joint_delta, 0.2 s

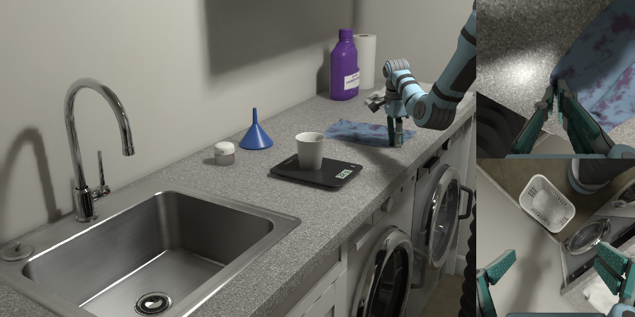R joints 68 21 46 9 -115 -16, 520 -388 217, 0 0 -100, 0 100 0, 120. L joints 16 15 96 21 -109 -90, 385 270 19, 4 -9 -100, 100 -6 5, 5. Torso joints 488. Camera -1048 954 580, 92 -12 -36, -14 -99 -5

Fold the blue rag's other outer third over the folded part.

R503499494498503500500 L504498486498512500497
